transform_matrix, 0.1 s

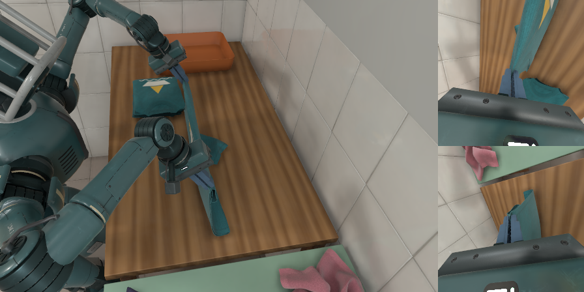R 471 -232 241, 54 0 -84, -84 1 -54, 3. L 471 208 241, 52 0 -85, -85 1 -52, 4. Base. Camera 356 -724 869, 19 68 -70, 98 -20 6
right matrix: -0.013 -0.843 0.538 0.471 -1.000 0.014 -0.002 -0.232 -0.005 -0.538 -0.843 0.241; gripper: 0.003
left matrix: -0.007 -0.853 0.521 0.471 -1.000 0.008 0.000 0.208 -0.004 -0.521 -0.853 0.241; gripper: 0.004
base: 0.000 0.000 0.000

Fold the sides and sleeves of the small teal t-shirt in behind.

right matrix: -0.013 -0.843 0.538 0.459 -1.000 0.014 -0.003 -0.232 -0.005 -0.538 -0.843 0.231; gripper: 0.001
left matrix: -0.006 -0.854 0.521 0.460 -1.000 0.008 0.000 0.209 -0.004 -0.521 -0.854 0.231; gripper: 0.001
